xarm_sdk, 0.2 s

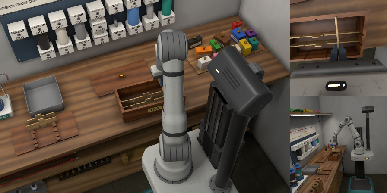R -71 -397 132, 0 0 -100, -100 8 0, 3. Base. Camera 404 638 1463, -21 -59 -78, -92 38 -3
arm.set_servo_cartesian([-70.9, -396.6, 131.7, -179.8, 0.2, -94.9])
arm.set_gripper_position(25)
base.move(0.0, 0.0, 0.0)

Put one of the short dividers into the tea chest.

arm.set_servo_cartesian([-70.9, -396.6, 123.5, -179.8, 0.2, -94.9])
arm.set_gripper_position(2)
base.move(0.1, 0.0, 0.0)
